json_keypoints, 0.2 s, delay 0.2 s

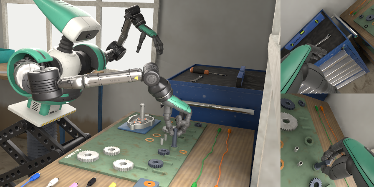R 703 -225 73, 0 0 -100, 70 71 0, 6, tips 15 36 124, 24 57 126, 6 57 125, -10 40 63, -21 39 57. L 379 330 266, 0 0 -100, -100 0 0, 96, tips 15 12 123, 21 -106 124, 4 -106 125, -13 -107 122, -28 -104 102. Base. Camera 963 -1169 422, -37 90 -23, 92 39 5
{"right": {"points": [703.2, -225.9, 192.7, 693.5, -234.6, 72.7, 711.9, -216.0, 72.7], "thumb": [15.0, 35.7, 124.1], "index": [24.0, 57.1, 126.0], "middle": [5.7, 56.6, 124.9], "ring": [-10.0, 40.0, 63.3], "little": [-21.1, 38.9, 57.2]}, "left": {"points": [379.6, 329.7, 385.6, 321.5, 329.7, 265.6, 437.5, 329.7, 265.5], "thumb": [15.0, 12.0, 123.1], "index": [21.1, -105.7, 124.2], "middle": [4.0, -106.2, 125.3], "ring": [-12.5, -106.9, 121.5], "little": [-28.1, -104.4, 102.2]}, "base": [0.0, 0.0, 0.000]}

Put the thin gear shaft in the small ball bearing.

{"right": {"points": [701.3, -224.5, 209.2, 693.9, -231.0, 89.1, 708.0, -216.8, 89.2], "thumb": [16.8, 46.5, 120.4], "index": [22.2, 49.7, 123.4], "middle": [5.7, 52.0, 123.1], "ring": [-10.0, 40.1, 59.4], "little": [-20.9, 39.8, 53.8]}, "left": {"points": [379.4, 329.7, 385.6, 321.3, 329.7, 265.7, 437.3, 329.7, 265.6]}, "base": [0.0, 0.1, 0.000]}
